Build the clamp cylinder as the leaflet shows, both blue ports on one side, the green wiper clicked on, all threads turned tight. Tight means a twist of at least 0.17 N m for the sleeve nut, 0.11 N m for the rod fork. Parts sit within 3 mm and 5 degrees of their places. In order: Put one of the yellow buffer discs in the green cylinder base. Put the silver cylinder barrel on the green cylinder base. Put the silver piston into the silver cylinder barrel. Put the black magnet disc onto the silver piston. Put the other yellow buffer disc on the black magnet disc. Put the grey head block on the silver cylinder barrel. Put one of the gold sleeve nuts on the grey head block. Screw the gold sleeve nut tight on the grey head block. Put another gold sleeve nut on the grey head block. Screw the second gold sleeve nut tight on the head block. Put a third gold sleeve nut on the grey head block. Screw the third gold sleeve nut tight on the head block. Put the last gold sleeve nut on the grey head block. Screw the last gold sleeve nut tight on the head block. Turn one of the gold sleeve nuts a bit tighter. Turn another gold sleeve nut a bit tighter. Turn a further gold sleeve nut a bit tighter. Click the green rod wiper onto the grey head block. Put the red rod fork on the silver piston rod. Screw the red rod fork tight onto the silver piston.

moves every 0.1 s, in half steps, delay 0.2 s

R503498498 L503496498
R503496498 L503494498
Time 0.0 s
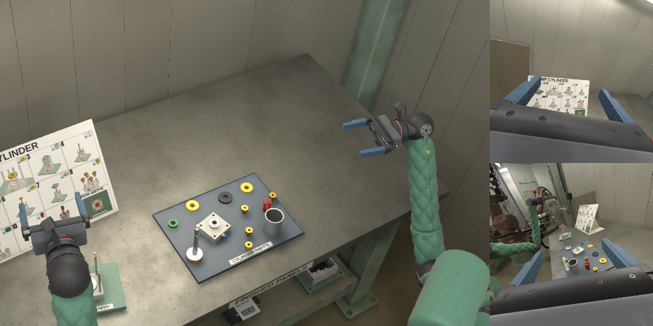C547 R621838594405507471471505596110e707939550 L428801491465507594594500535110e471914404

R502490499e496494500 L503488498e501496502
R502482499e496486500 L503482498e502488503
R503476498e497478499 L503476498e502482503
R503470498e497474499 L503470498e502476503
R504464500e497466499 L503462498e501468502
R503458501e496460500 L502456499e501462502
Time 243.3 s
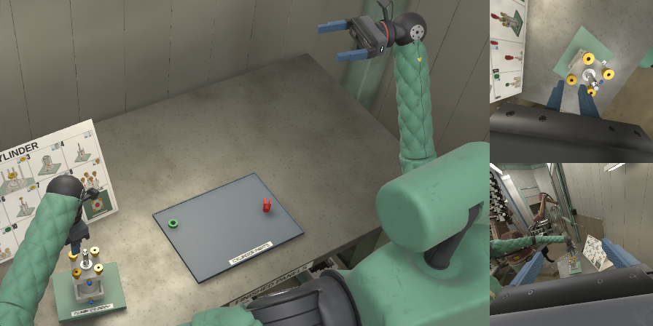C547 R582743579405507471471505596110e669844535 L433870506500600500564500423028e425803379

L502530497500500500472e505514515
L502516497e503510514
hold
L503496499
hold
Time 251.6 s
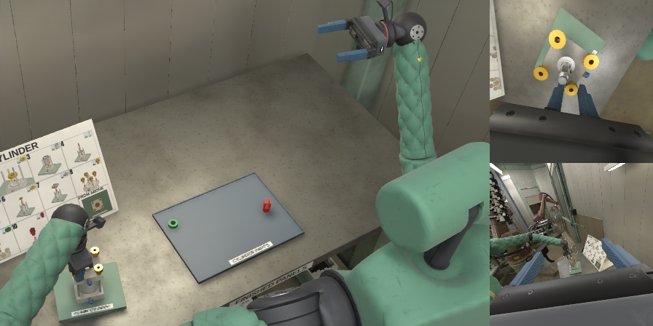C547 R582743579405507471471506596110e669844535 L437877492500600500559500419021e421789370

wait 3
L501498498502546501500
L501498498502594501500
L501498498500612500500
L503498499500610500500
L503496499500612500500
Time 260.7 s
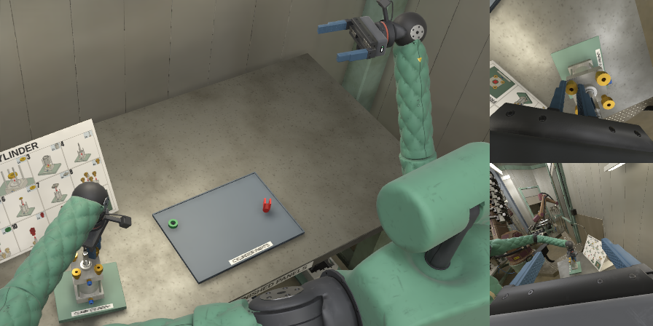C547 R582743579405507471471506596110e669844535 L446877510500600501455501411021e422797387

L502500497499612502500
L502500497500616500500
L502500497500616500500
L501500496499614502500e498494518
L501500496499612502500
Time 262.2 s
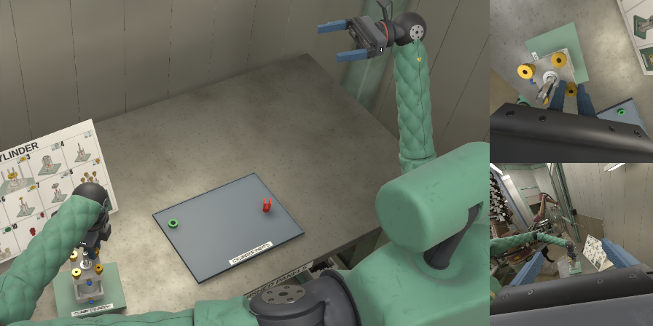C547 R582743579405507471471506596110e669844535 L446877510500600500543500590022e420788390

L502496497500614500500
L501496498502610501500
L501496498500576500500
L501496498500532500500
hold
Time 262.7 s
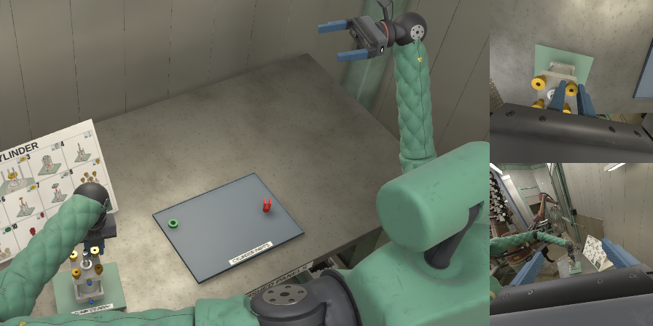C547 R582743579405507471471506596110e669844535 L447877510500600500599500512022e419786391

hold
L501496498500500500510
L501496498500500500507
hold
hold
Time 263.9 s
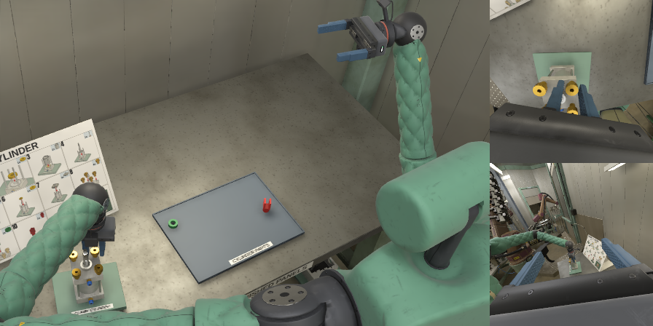C547 R582743579405507471471506596110e669844535 L446877510500600500600500505028e419786391

L493442496500480500500
L478462490499448502500
L461492486499418502500
L455512485500406500500e501502496
L458520484500412500500
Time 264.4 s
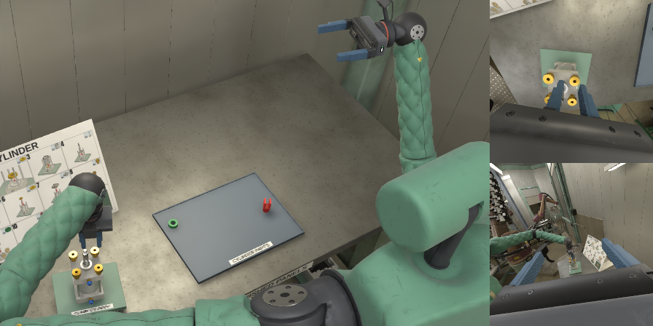C547 R582743579405507471471505596110e669844535 L443867508500600500595500533028e418783387

L467522488500428500500
L479526491500452500500
L492526495500476500500
L498524496500492500472
hold
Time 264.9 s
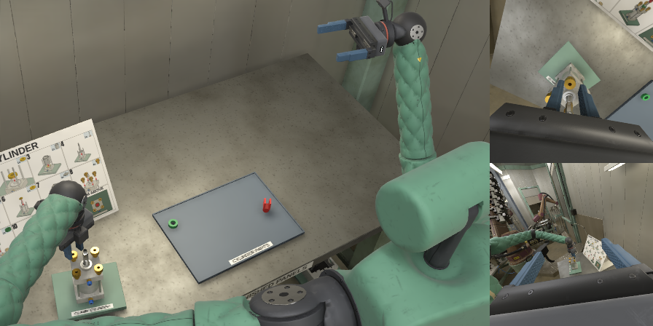C547 R582743579405507471471506596110e669844535 L433875506501600500556500583028e419784385

L503502499
hold
hold
hold
L502498497501546503500
L502498497502592501500
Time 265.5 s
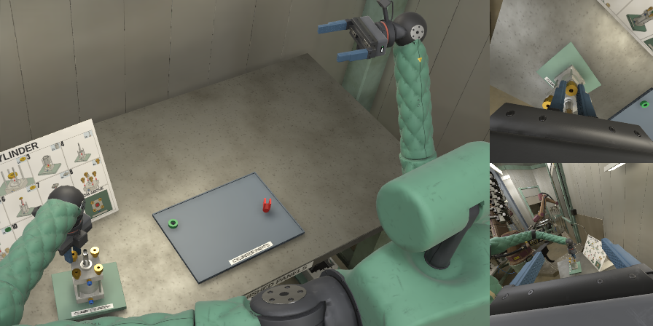C547 R582743579405507471471505596110e669844535 L433877506501600500555500583021e419784385

L502498497500612500500
L501496498500610500500e499496521
L501496498500574500500
L501496498500532500500
hold
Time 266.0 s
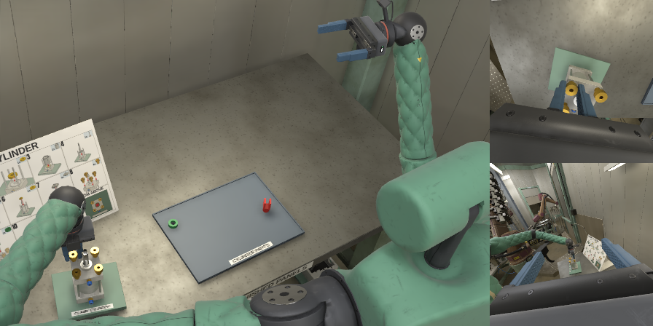C547 R582743579405507471471505596110e669844535 L433877506500600500599500515022e418783385

hold
L501496498501500503510
L501496498501500503507
hold
hold
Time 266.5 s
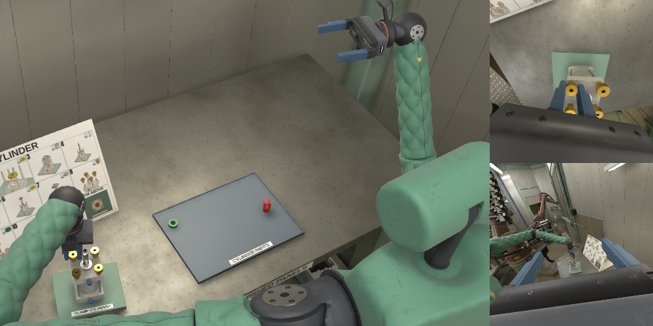C547 R582743579405507471471506596110e669844535 L433877506500600500599500512031e418782385

hold
hold
L503484499
L508474503503502499500
L526466519510502499500
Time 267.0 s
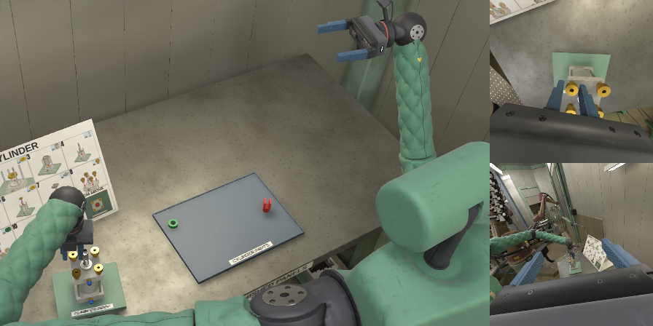C547 R582743579405507471471506596110e669844535 L433875506500600500599500512028e418782385

L546468540519504500500
L569486562529506500500
L581508574535506501515
L588524581538506501500
L588528581540506500500
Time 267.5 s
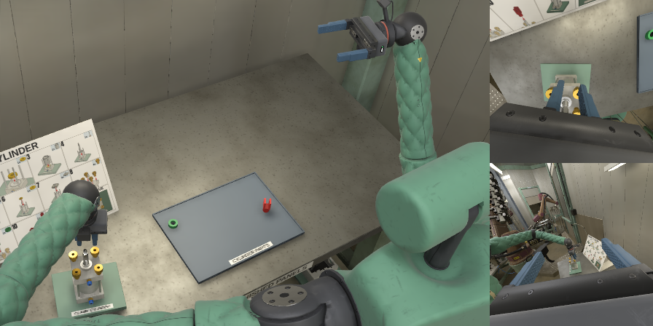C547 R582743579405507471471505596110e669844535 L446872518500598519600499508028e419785388

L586528580540506500500
L589526580540506500500
L591526581539506502500
L590526578539506502500
L590528578540506500500
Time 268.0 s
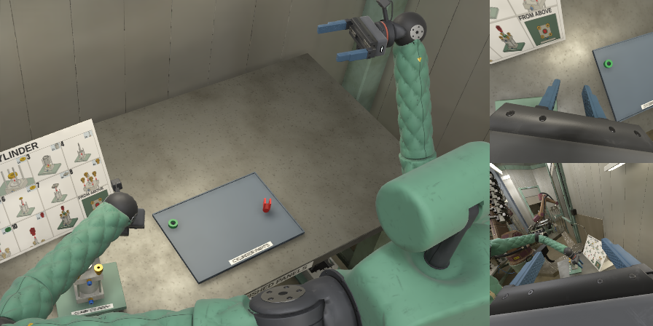C547 R582743579405507471471506596110e669844535 L468880540501585552600498502043e423799397

L588528577540506500500
L583530574538506501500
L574534563534506503500
L558542547528504501500
L543546533519502500500
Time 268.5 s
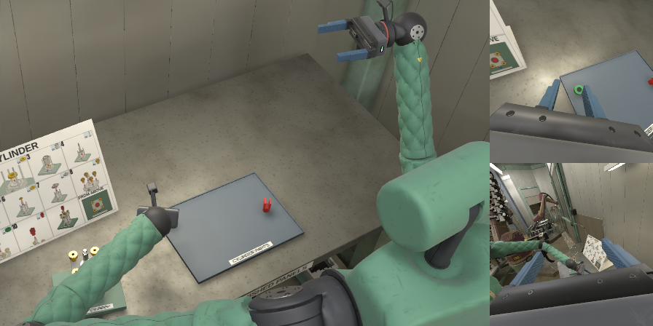C547 R582743579405507471471506596110e669844535 L492890561505561579600499495043e435822407

L522536517512502500500
L510528507
L504514501
hold
hold
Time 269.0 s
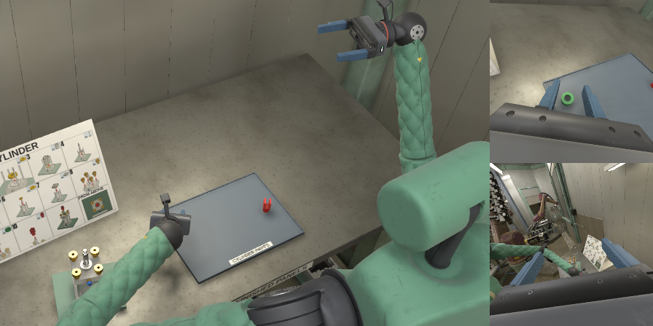C547 R582743579405507471471505596110e669844535 L496898565506556583600500493043e442833408

L501508498
L501518498
L503530499
L503536499
L504534498
L502524497
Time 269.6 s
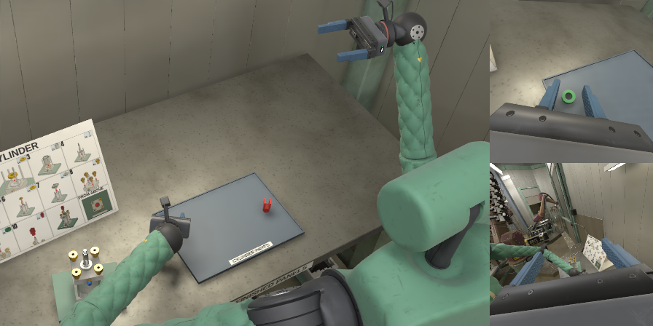C547 R582743579405507471471506596110e669844535 L496903565506556583600500493043e445836408

L501510498
hold
hold
L501498498500500500460
L501498498500500500460
L501498498500500500460
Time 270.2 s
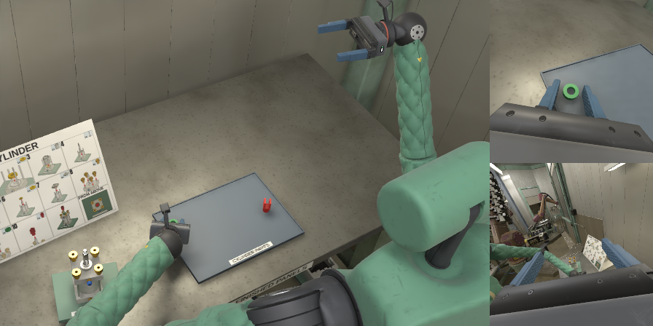C547 R582743579405507471471505596110e669844535 L496908565506556583600500493043e446838408

L503496499499500502471
hold
hold
hold
hold
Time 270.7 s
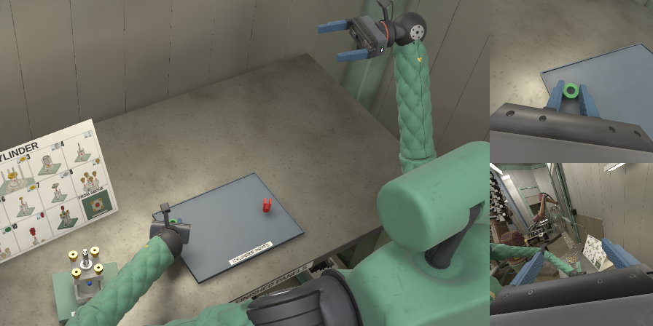C547 R582743579405507471471506596110e669844535 L496908565505556583600500493028e446838409

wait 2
L501484498
L499470494500498500500
L492446487500494500500
L481430478500488500500e486486481
L469422463500480500500e487488465
L454422446502472501500e486488452
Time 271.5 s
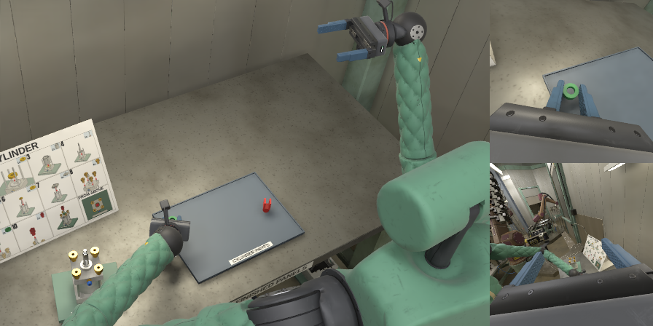C547 R582743579405507471471506596110e669844535 L494900563503556583600500497028e443834405

L442426436502466501500
L433430427500460500500
L426434420500454500500
L425442417500454500500
L423444414502452501500
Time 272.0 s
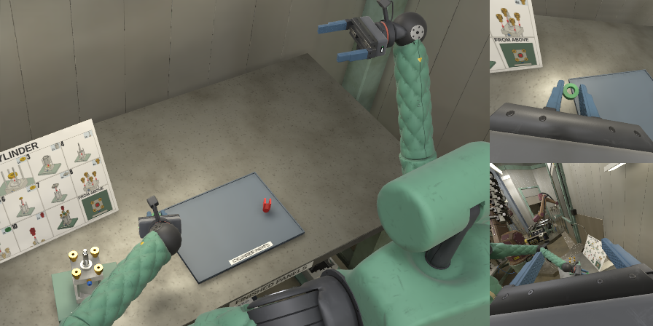C547 R582743578405507471471505596110e669844535 L480881547479556580597499526028e438829389

L422442411501452503500
L423444409499452502500
L423444409499452502500
L427446411499454502500
L427446414500454500500
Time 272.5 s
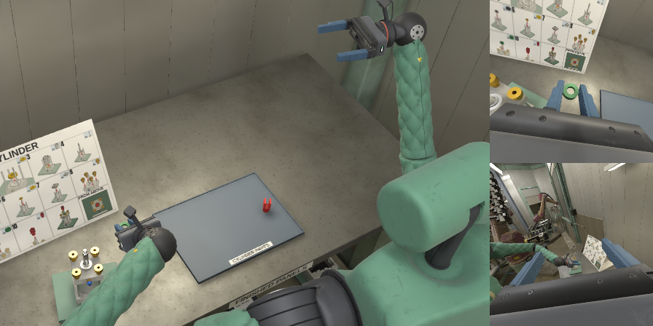C547 R582743579405507471471505596110e669844535 L459866524447556564577499564028e433819375

L434452421500458500500
L447462432499464502500
L466482454499476502500
L480500475499486502500
L494506491
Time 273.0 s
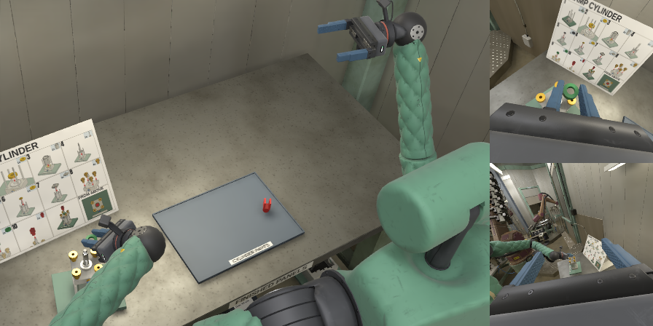C547 R582743579405507471471505596110e669844535 L441855503428556541549500587028e429809366

L499502497500498500500
hold
L504496498
hold
hold
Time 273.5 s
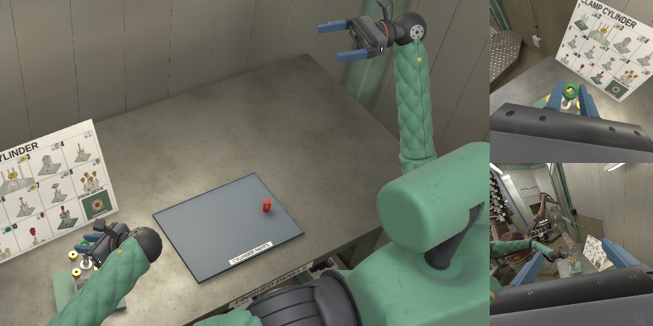C547 R582743579405507471471506596110e669844535 L440856502426556538546500589028e429810366

L503504499
L503510499
L503514499
L504514498
L504512498
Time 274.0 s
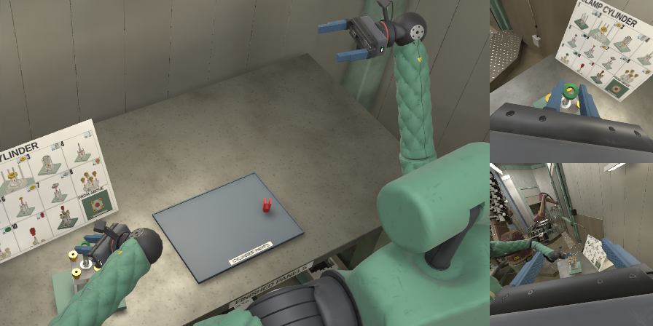C547 R582743579405507471471506596110e669844535 L440858502426556538546500589028e430811366

L504508498
hold
L501498498
hold
hold
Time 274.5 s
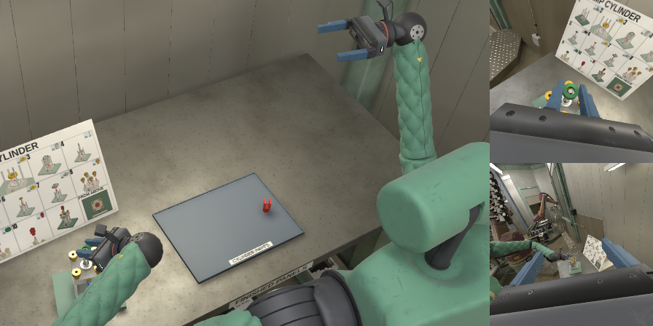C547 R582743579405507471471505596110e669844535 L441861502426556538546500589028e430812366

L503504499
L503514499
L502526497
L502534497
L504538498
L503538499
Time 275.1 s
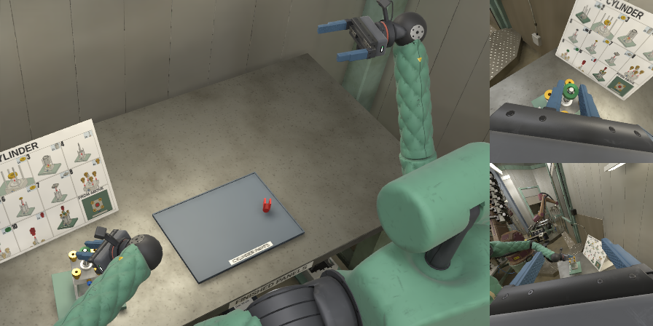C547 R582743579405507471471506596110e669844535 L440865502426556538546500589028e432814366

L503528499
L503518499
L503510499
L503508499
hold
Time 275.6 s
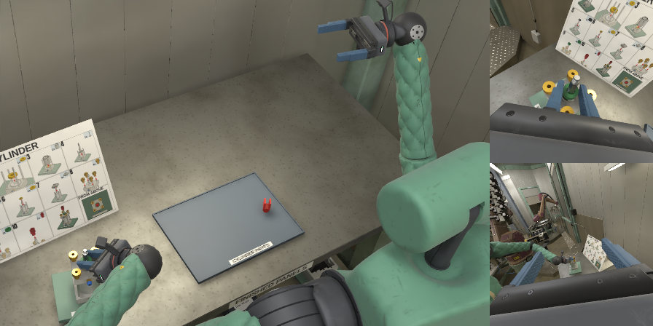C547 R582743579405507471471506596110e669844535 L440874502426556538546500589028e433818367

hold
L502502497
L502506497
L504510498
L504514498
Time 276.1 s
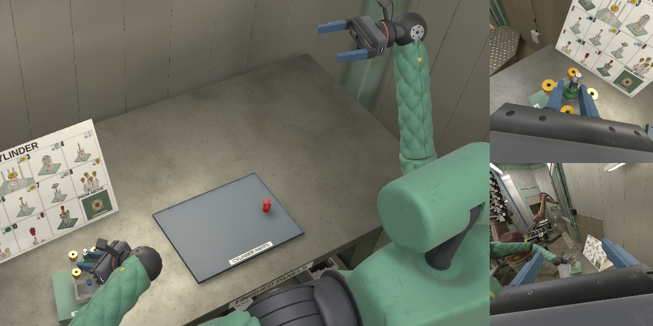C547 R582743579405507471471505596110e669844535 L440875502426555539546500589028e433818366

hold
hold
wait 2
L503506499
L503500499
L503496499
